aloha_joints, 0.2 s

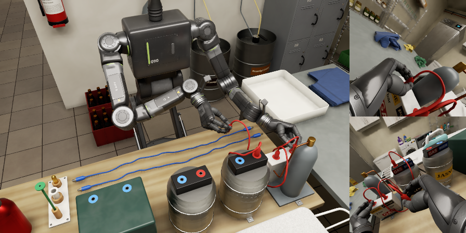R joints 53 7 -77 108 -9 -85 140, 471 139 239, 49 71 -50, 83 -56 0, 11, tips 14 32 124, 24 58 126, 6 58 125, -10 43 56, -22 42 51. L joints 13 22 -7 94 -37 -40 141, 606 374 172, 96 -19 -21, -20 -98 -2, 9, tips 15 -34 124, 23 -58 126, 6 -58 125, -10 -43 56, -21 -41 52. Torso joints 307. Base. Camera 1150 -304 1002, -71 23 -67, 34 94 -3
[0.227, 0.383, -0.124, 1.637, -0.640, -0.701, 2.460, 0.10, 0.015, -0.034, 0.124, 0.023, -0.058, 0.126, 0.006, -0.058, 0.125, -0.010, -0.043, 0.056, -0.021, -0.041, 0.052, 0.929, 0.116, -1.349, 1.889, -0.165, -1.489, 2.447, 0.11, 0.014, 0.032, 0.124, 0.024, 0.058, 0.126, 0.006, 0.058, 0.125, -0.010, 0.043, 0.056, -0.022, 0.042, 0.051, 0.307, 0.000, 0.000, 0.000]

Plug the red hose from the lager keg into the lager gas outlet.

[0.224, 0.360, -0.124, 1.603, -0.673, -0.679, 2.478, 0.00, 0.021, -0.077, 0.099, 0.019, -0.034, 0.113, 0.005, -0.035, 0.112, -0.010, -0.042, 0.056, -0.021, -0.041, 0.051, 0.930, 0.115, -1.348, 1.886, -0.164, -1.488, 2.447, 0.00, 0.015, 0.049, 0.119, 0.022, 0.049, 0.122, 0.006, 0.051, 0.122, -0.010, 0.043, 0.056, -0.021, 0.042, 0.051, 0.307, 0.000, 0.000, 0.000]
